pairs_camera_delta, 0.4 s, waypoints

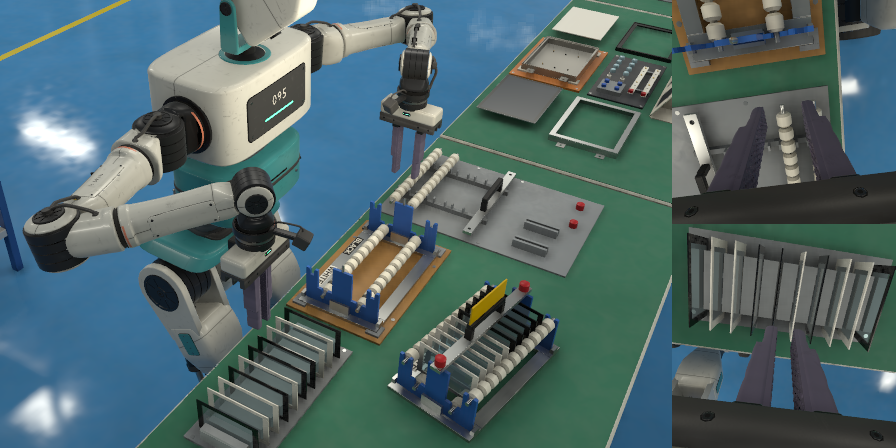R -132 159 1362, -2 80 60, -51 50 -70, 15. L 158 -124 1803, -3 81 59, -86 -32 39, 37. Base. Camera 1116, 3 -80 -60

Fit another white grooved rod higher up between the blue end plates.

R: position x=+0 y=+0 z=+0 rotation rx=-0.1 ry=+0.0 rz=+0.0 | L: position x=+76 y=-30 z=+123 rotation rx=+0.4 ry=+0.1 rz=-0.3 | base forward=+0 left=+0 turn_left=+0.0
